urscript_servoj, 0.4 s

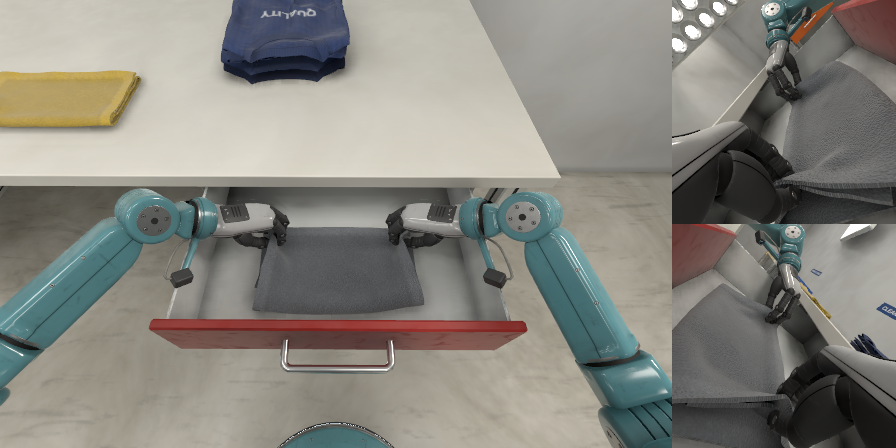R joints 26 23 -17 104 61 -67 -48, 509 -126 698, 16 21 -97, 38 89 25, 2, tips 16 41 122, 21 58 124, 4 59 124. L joints 34 37 -35 104 68 -52 -39, 509 120 698, 16 -21 -97, -38 89 -25, 2, tips 16 -40 123, 21 -57 125, 4 -56 125. Torso joints 178. Base. Head 0 56. Camera 197 0 1218, 56 0 -83, 0 -100 0
servoj([0.4517, 0.4064, -0.2885, 1.8079, 1.0627, -1.1774, -0.8393]) # right
rq_move(249) # right
set_thumb([0.016, 0.041, 0.122]) # right
set_index([0.021, 0.058, 0.124]) # right
set_middle([0.004, 0.059, 0.124]) # right
servoj([0.5976, 0.6478, -0.6150, 1.8071, 1.1927, -0.9032, -0.6860]) # left
rq_move(250) # left
set_thumb([0.016, -0.040, 0.123]) # left
set_index([0.021, -0.057, 0.125]) # left
set_middle([0.004, -0.056, 0.125]) # left
set_torso([0.178])
set_base([0.000, 0.000, 0.0000])
set_head([0.0013, 0.9777])

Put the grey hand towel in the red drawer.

servoj([0.4491, 0.4035, -0.2896, 1.7951, 1.0618, -1.1563, -0.8666]) # right
rq_move(255) # right
set_thumb([0.016, 0.049, 0.119]) # right
set_index([0.020, 0.052, 0.122]) # right
set_middle([0.004, 0.056, 0.123]) # right
servoj([0.5961, 0.6428, -0.6160, 1.7944, 1.1913, -0.8867, -0.7094]) # left
rq_move(255) # left
set_thumb([0.016, -0.051, 0.119]) # left
set_index([0.021, -0.048, 0.122]) # left
set_middle([0.005, -0.053, 0.123]) # left
